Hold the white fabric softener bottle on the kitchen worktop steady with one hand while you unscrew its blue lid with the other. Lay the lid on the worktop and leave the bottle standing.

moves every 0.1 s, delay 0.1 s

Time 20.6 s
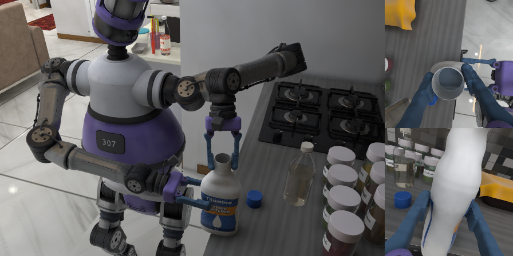C533 R515667414596507473473500404059e387651455 L520638411501591458400500497042e575597491

R500500499500500500531
hold
hold
R500501500 L504498498
L511493496
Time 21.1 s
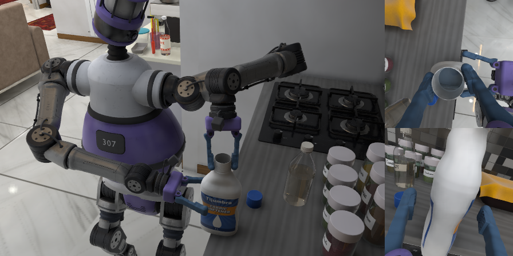C533 R515667414596507473473500404100e387650454 L520638411501591458400500497042e575597491

L517488495
L516485496
R499499501 L511485499
L505490500
hold
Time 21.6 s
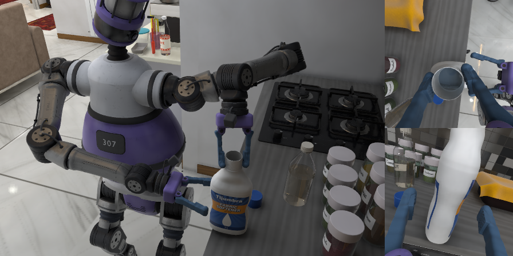C533 R515667414596507473473500404100e387651454 L527634409501591458400500497042e575597494

hold
R489497504 L507497498500499500500
R478494507 L515497495500497500500
R471493508e470527509 L520497494501491500500
R467492510e468522509 L524497493502484500500
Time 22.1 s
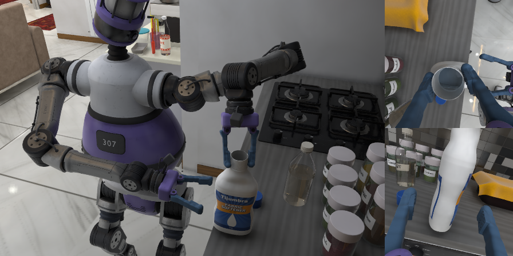C533 R510666415596507473473500404100e381657456 L531633407502591458400500495042e575597495

R465491511e466517509 L526498493502478500500
R466491511e467511508 L526497492501476500500
R471492510 L526496492501475499500
R476493508 L526497493500475499500
R481494506 L527498492499475499500
